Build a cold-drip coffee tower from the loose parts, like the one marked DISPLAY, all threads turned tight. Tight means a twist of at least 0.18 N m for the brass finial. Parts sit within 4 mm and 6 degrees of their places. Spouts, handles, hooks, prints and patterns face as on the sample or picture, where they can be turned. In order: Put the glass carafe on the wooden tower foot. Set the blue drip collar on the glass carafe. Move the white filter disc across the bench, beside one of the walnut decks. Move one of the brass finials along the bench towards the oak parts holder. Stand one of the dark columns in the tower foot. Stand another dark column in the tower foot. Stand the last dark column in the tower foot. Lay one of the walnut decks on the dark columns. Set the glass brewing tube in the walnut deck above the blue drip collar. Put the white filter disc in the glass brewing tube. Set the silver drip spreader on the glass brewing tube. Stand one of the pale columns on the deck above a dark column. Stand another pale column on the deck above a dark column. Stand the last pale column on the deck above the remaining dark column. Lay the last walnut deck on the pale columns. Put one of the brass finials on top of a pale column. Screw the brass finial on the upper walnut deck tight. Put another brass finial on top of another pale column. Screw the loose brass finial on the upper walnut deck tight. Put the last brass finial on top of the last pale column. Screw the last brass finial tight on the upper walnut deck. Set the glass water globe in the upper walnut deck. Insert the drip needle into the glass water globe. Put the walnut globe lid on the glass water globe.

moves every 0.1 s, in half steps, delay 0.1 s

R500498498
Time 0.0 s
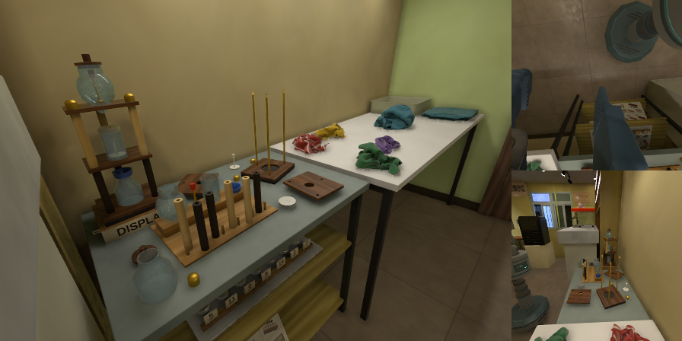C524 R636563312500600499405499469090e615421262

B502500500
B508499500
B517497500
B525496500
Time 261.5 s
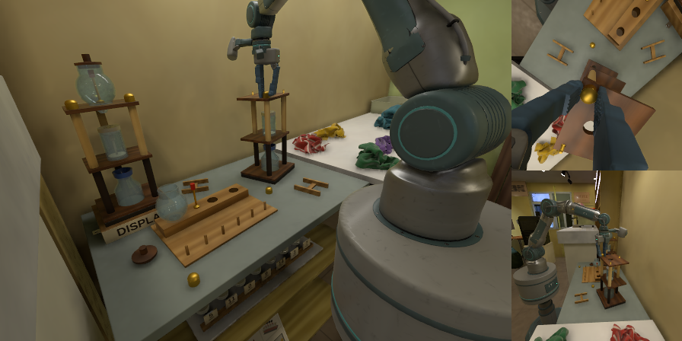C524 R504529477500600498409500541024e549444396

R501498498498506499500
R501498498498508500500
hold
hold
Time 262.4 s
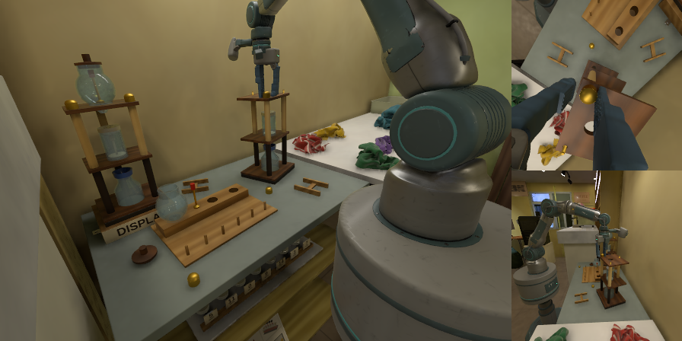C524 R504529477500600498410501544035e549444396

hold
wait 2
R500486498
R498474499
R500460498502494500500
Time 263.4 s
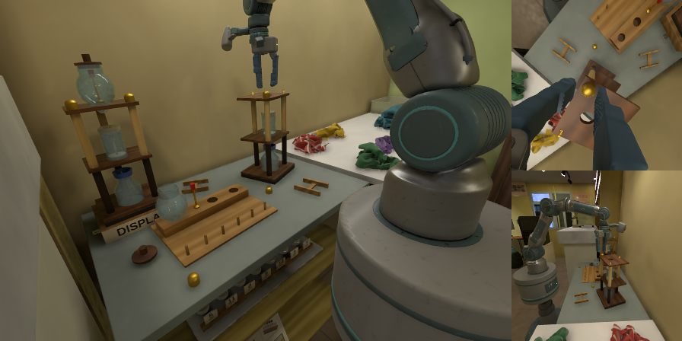C524 R503520474501600499403502525035e549443394

R472514420495414495500
R470526413491412496500
R468536413489414497500
R468546411489414497500
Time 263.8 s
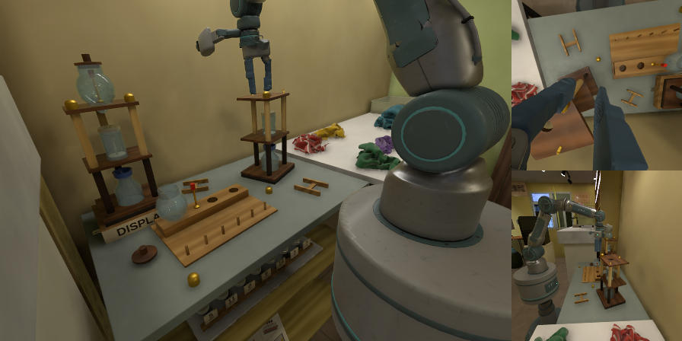C524 R496525458506600497408505462035e547439385

R465550410487412499500
R467552409487412499500
R467554409487414499503
R467556409488414501500
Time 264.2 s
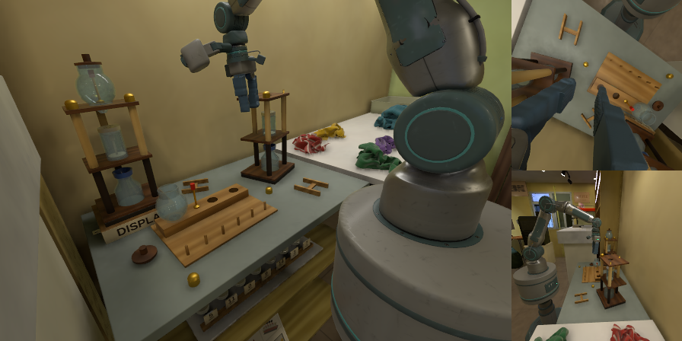C524 R490535441510599495443501418035e544437379

R467558409486412501500
R467558409486412503500
R467558409486414503500
R469558407488414503500
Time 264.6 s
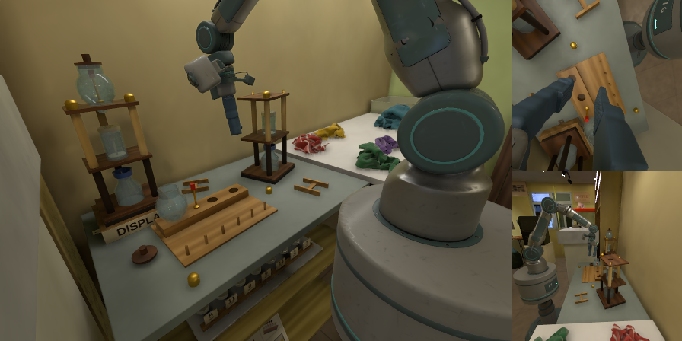C524 R481549420514599493513492401038e539438374

R471560406489414505500
R471560406489414505500
R471558408489412507500
R471558408489412507500
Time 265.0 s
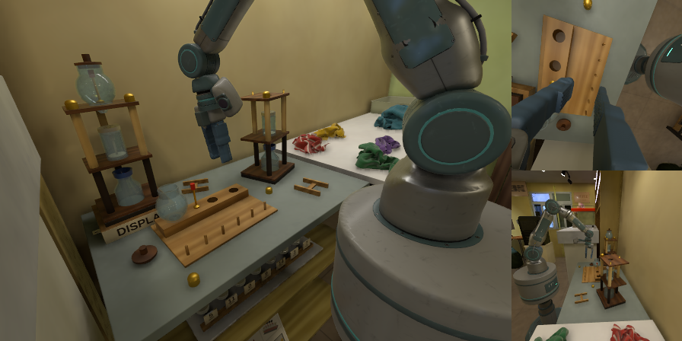C524 R474562400515599495571486431038e532439369

R471560408489414507500
R471560408489414507500
R474560410492412508500
R475558414492412510500
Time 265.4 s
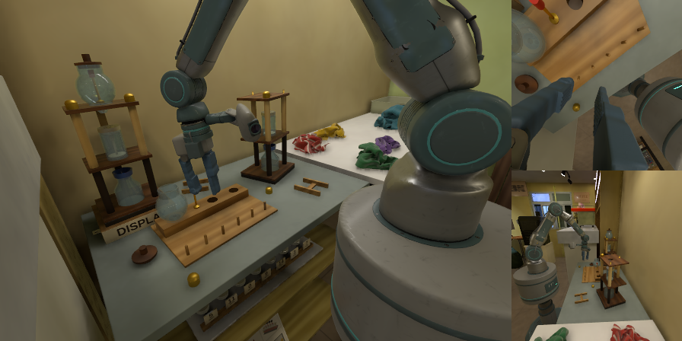C524 R468576381513599497598486489038e523442363

R475558414492414510500
R476556417494414510500
R479556423494412510500
R482556434497414511500
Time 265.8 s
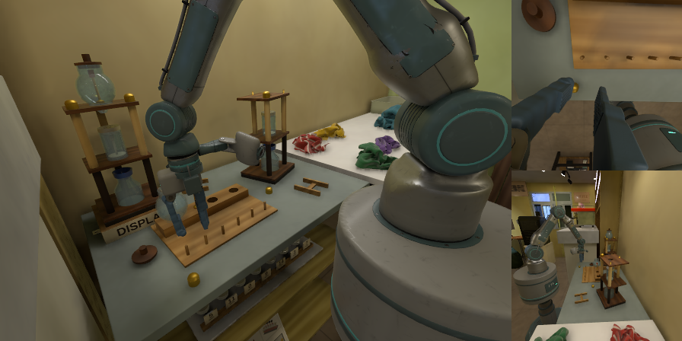C524 R462589363508600499585494552038e515447356

R485552446499422511500
R491542463498436509500
R495530479499452506500
R500516490499472504500
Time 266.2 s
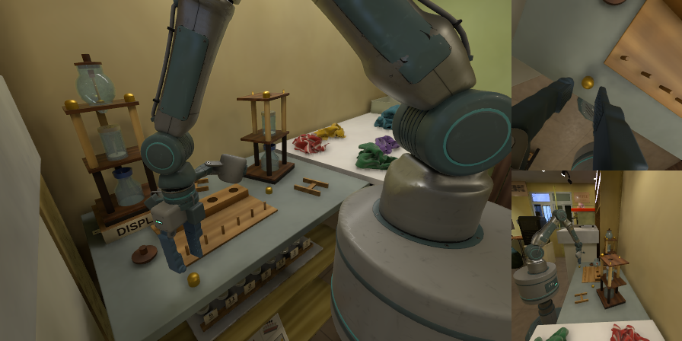C524 R459599353503600500550499587038e507453350

R501506496500486502500
hold
hold
R501498498
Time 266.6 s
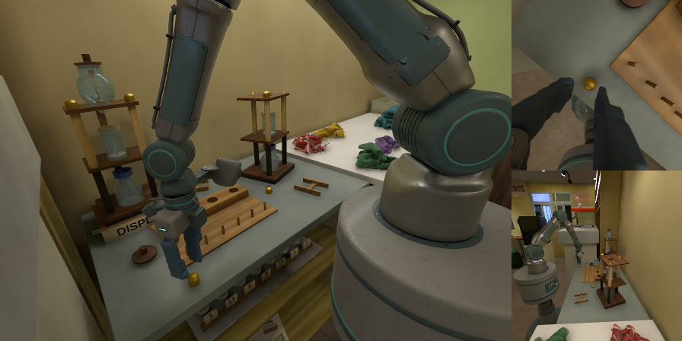C524 R459602352502600500537499593038e506454349

hold
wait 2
R502514501
R502534501
R502546500
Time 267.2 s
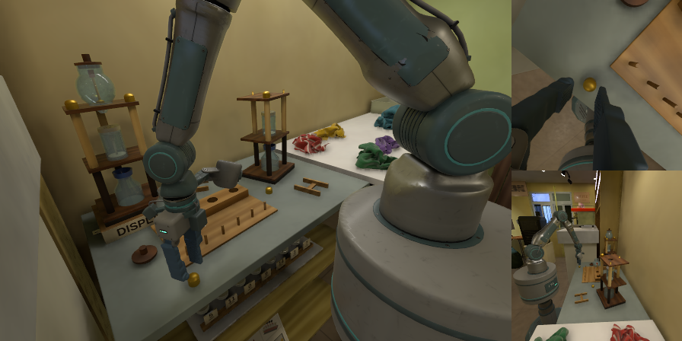C524 R459604352501600500537499593038e505455349

R502544500500498502500
R504534499
R504520499500500502496
R501508496
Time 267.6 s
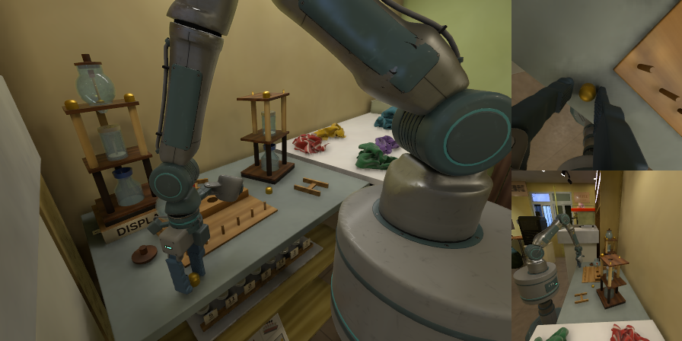C524 R459613352501600500537500593038e499461350

R501502494
hold
R501496498
R501496498500500500479
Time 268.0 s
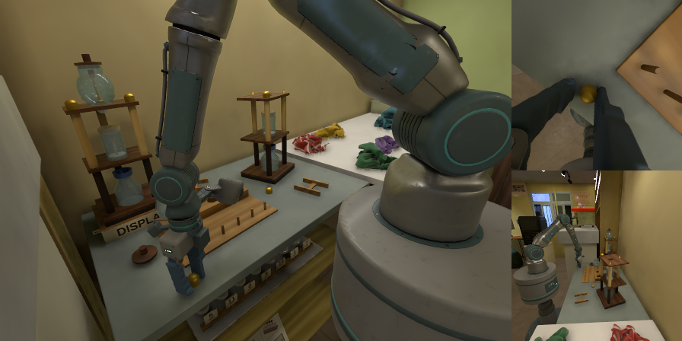C524 R459614351501600500537500593034e498462349

hold
hold
hold
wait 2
R502478500
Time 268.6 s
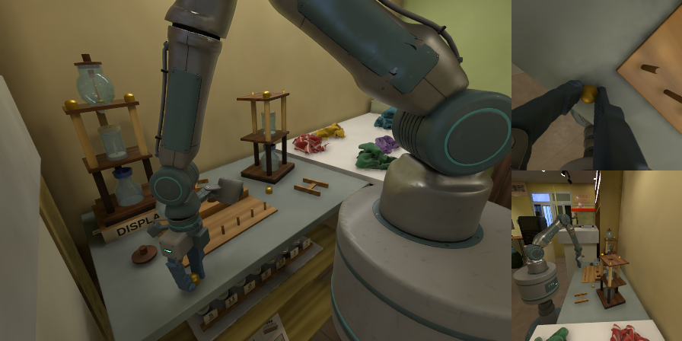C524 R459614351501600500537500593025e498462349

R502458501
R507442513498508499500
R515436529497514497500
R524424556497520497500
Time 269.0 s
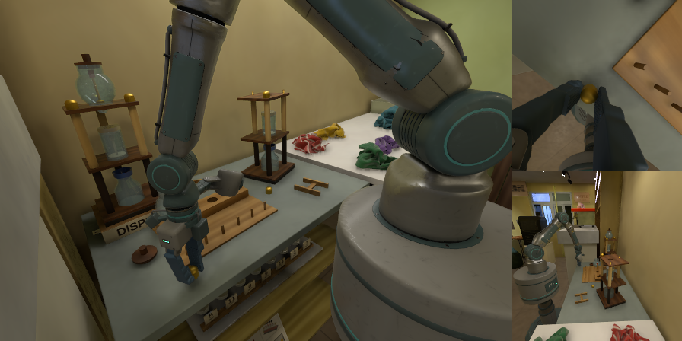C524 R459607352501600500539500592025e503457350

R534414578499524494500
R541412593499526494500
R545416600501524494500
R546420604501524494500
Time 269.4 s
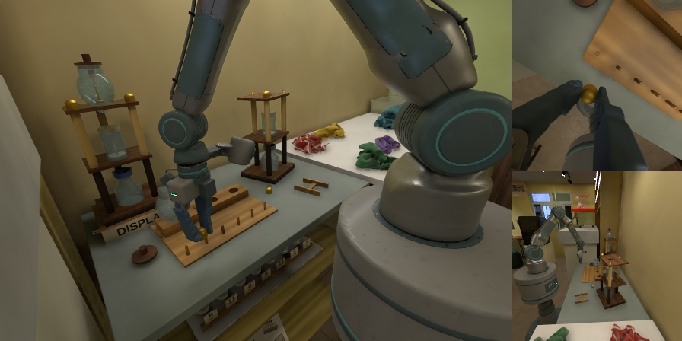C524 R465590368503600497554501584025e516447358

R549422605501524496500
R551422605501524496500
R552422604501524496500
R551424605501522498500
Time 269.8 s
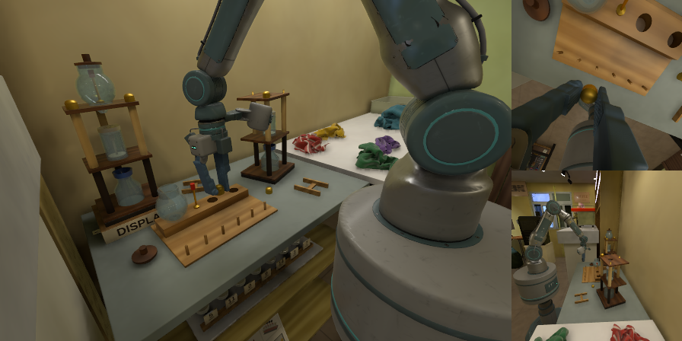C524 R475573390506600496568500574025e531439366

R553424606503522497500
R555424606503522497500
R555424606504522499500
R556426604502524500500
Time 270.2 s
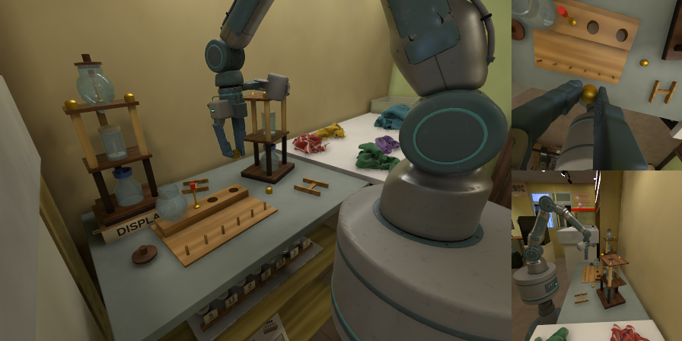C524 R486558412506600495579498561025e542435370

R558426603502524500500
R559426605504522499500
R561426605504522499500
R561428605504522499500
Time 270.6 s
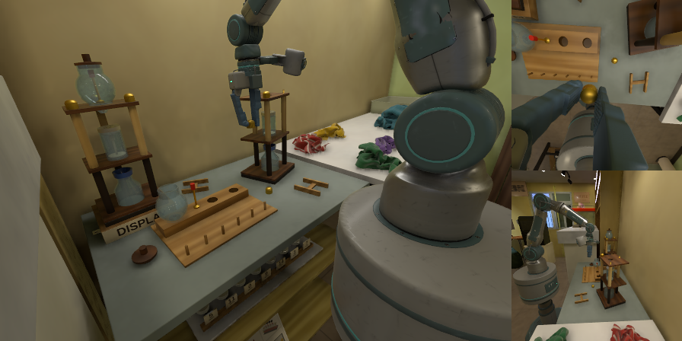C524 R497542434505600495588498547025e550434374

R563430604504522501500
R561434606504522501500
R562436608504522501500
R559446613504524501500
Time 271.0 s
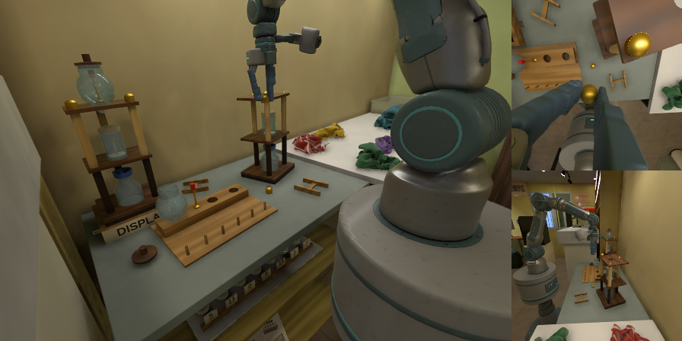C524 R510528456503600496595498532025e555435381

R558456618507524502500
R552470621507524502500
R548480620506524501500
R538492606506524501500
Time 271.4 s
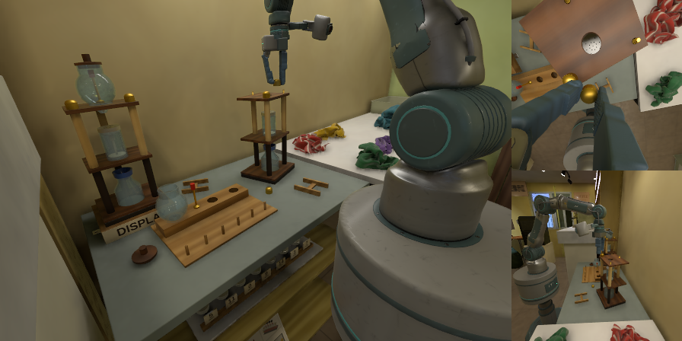C524 R522518482501600499599499515025e556441395

R532500587504522501500
R521502559500518500500
R511502536498514500500
R503502514500508500500
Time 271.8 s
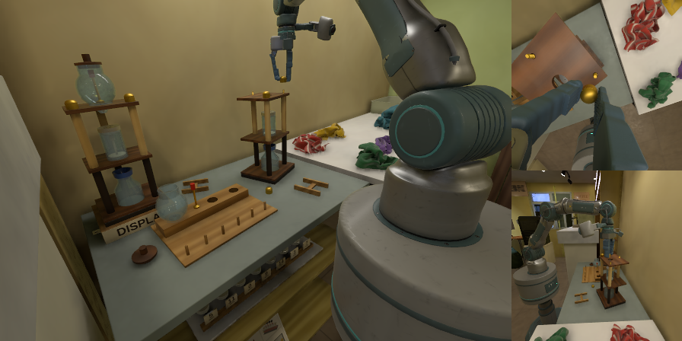C524 R529518501500600500600500499025e556452410

hold
R501496496
R500496498
hold
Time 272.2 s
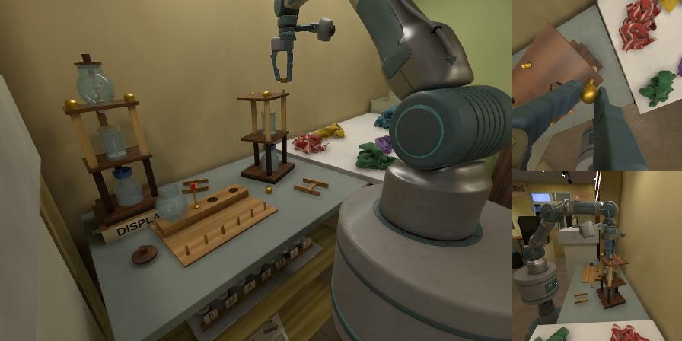C524 R529518503501600500600499495025e556454412

hold
hold
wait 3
R499496496
hold
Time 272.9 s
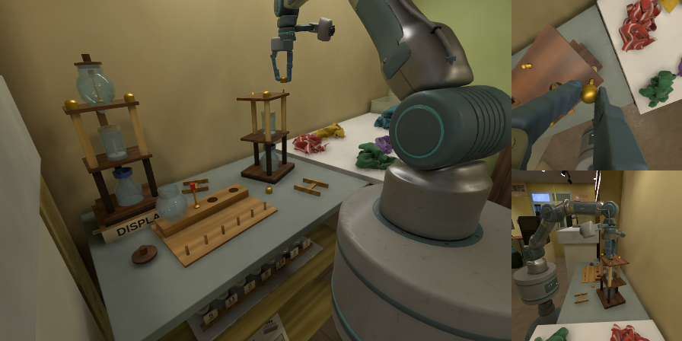C524 R529518503501600500600499495025e556454412

hold
hold
R500506502
R501516506500500498500
R501520506
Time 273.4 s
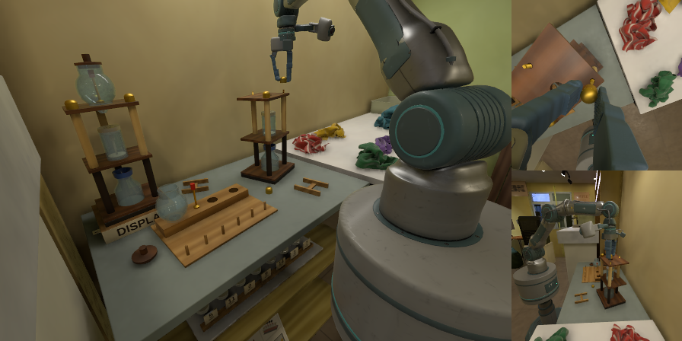C524 R529519503501600500600499495025e556454412

R501518504
R502512500
R501508498
hold
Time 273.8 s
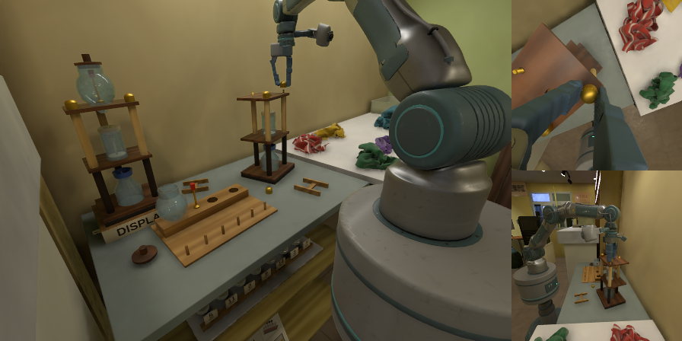C524 R529523505501600499600498495025e556456414

R500500498
hold
hold
R501496498
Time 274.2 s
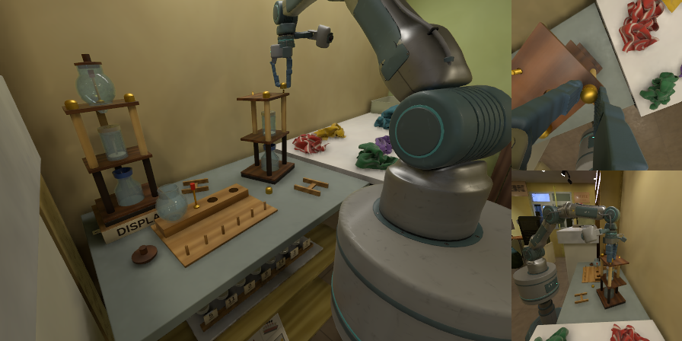C524 R529524505501600499600499495025e556456414

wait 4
R501500498
R501502498
R501504496
R501506496
R501506496
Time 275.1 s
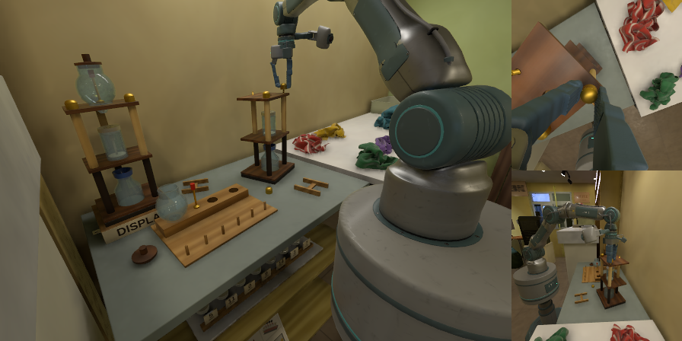C524 R529525505501600499600499495025e556456414

R500504498
R500504498
R501506498
R501506498
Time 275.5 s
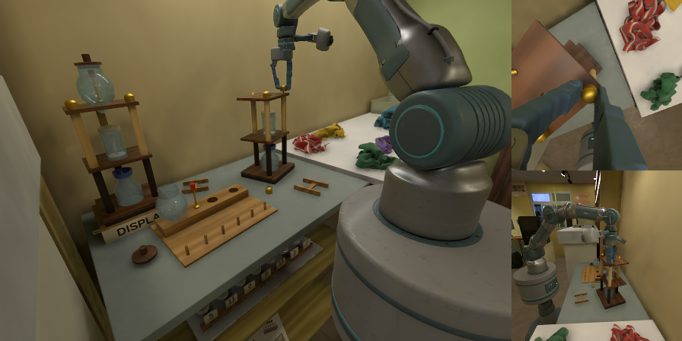C524 R529526505501600499600499495025e556456414

hold
R501504498
hold
R501498498
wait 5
R501498494500530500506
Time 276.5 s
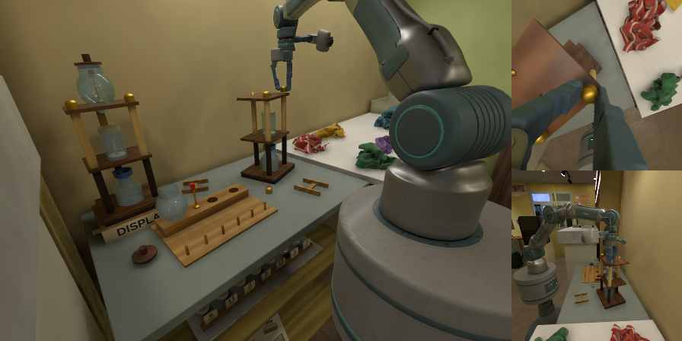C524 R529527505501600499600499495025e556456414

R500498492500562500500
R497498488500588500500
R495498487500606500500
R491498488500616500500
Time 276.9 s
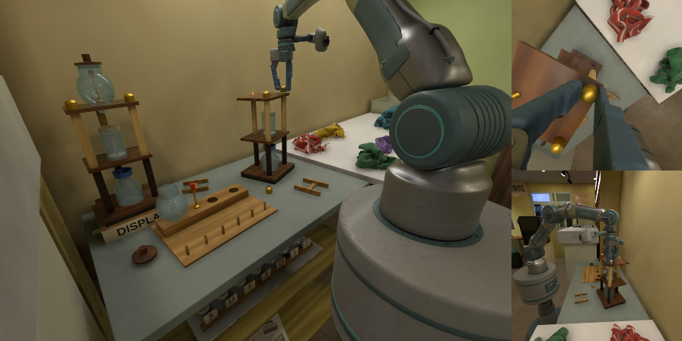C524 R529527504502600499590498457025e556455413

R491498490500612500500
R492498494500584502500
R495498497500556502500
R495498497500542502500
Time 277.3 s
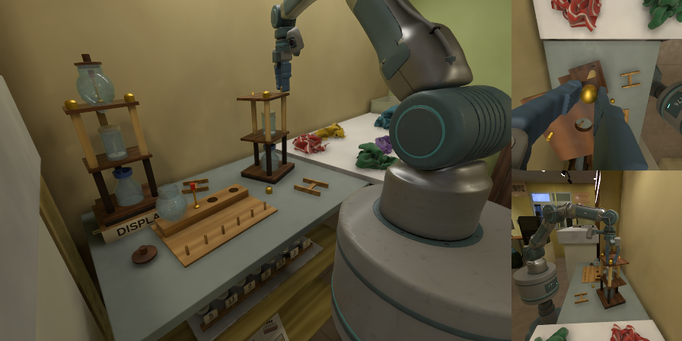C524 R527527502502600499535498406025e555454412

R496498499502538501500
R496498499502538501500
R496498499502544500500
R494498499502572500500
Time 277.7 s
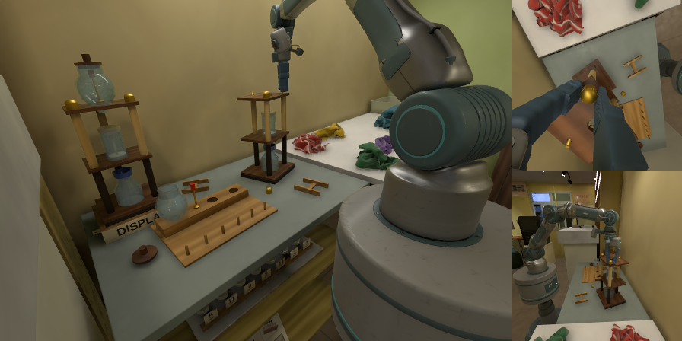C524 R526527502502600499505499400025e554455412

R490498502502600501500
R491500504502614501500
R491500506504616501500
R494500510504616501500
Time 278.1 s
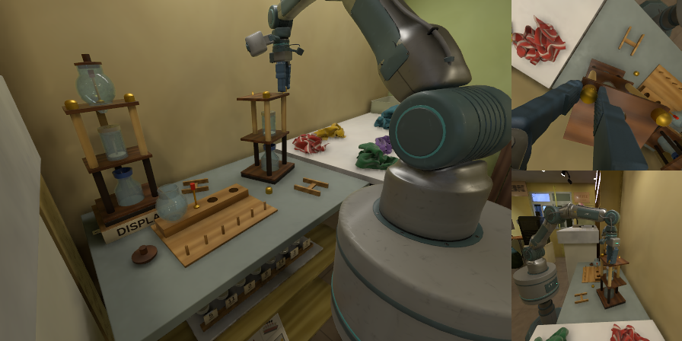C524 R524527502502600498442500419025e553456413

R497498511504618501500
R499498511504618499500
R503498512504616499500
R505498511504616499500
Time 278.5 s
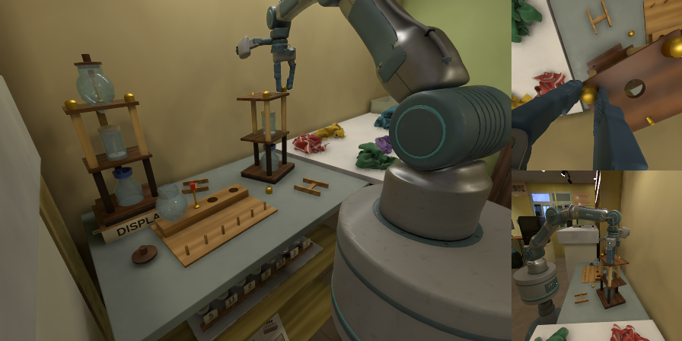C524 R523528505502600498400501492025e552459416

R509498510504618499500
R510498508504618499500
R512498505502618500500
R513498503501616498500
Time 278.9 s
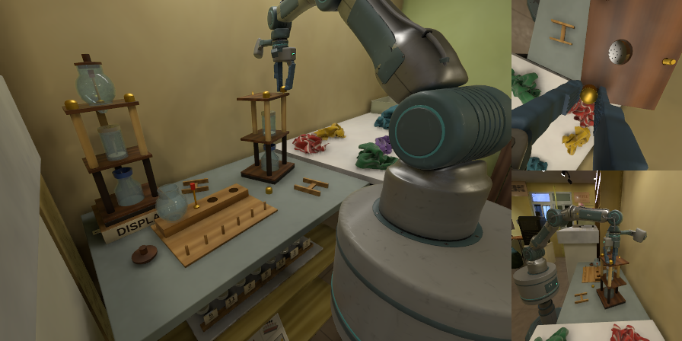C524 R524528507501600499430501572025e553460417

R515498501501616498500
R516498498501618498500
R515498494501618498500
R515498492501616498500
